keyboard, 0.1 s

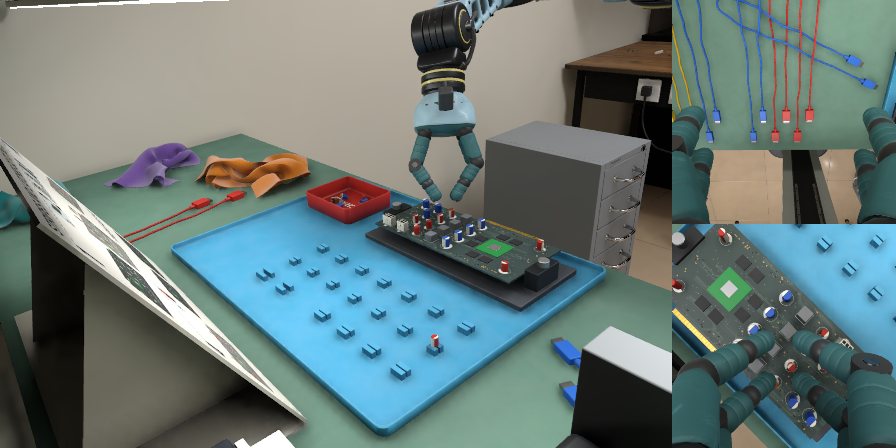R 126 293 685, -6 91 -42, -99 0 13, 12, tips 19 -14 131, 19 14 131, -19 14 131, -19 -14 131. L 303 114 265, 0 100 0, -59 0 81, 112, tips 19 66 131, 19 -66 131, -19 -66 131, -19 66 131. Base. Camera 381, -4 43 90, 100 9 0

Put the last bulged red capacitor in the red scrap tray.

R> d1 f2
